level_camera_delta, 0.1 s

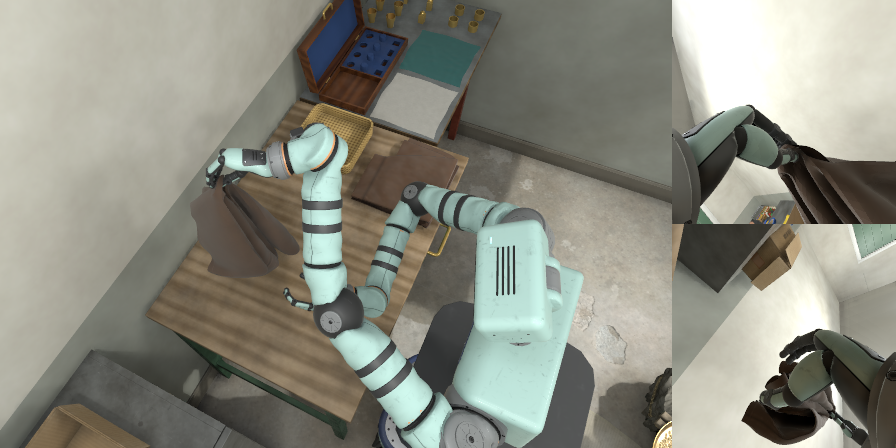R -158 1113 473, -79 -18 59, -52 -31 -79, 53, tips 12 7 104, 18 72 105, 3 72 105. L -251 701 504, -70 71 -9, 71 70 10, 0, tips 11 -30 105, 18 -41 105, 4 -44 107. Base. Camera 2148, -4 86 50, 100 5 0

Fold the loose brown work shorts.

R497497497515498504501t500500500i500500500m500500500 L501499500500500500499t506465480i498522488m500514491
